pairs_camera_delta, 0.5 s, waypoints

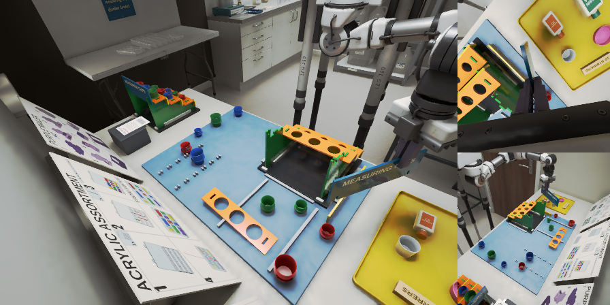R 365 16 476, 9 75 66, 31 61 -73, 4. Base. Camera 554, -9 -75 -66

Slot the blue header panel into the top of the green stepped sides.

position x=-76 y=-11 z=-44 rotation rx=+2.8 ry=+25.1 rz=+22.0 grip=-4 | base forward=+0 left=+0 turn_left=+0.0
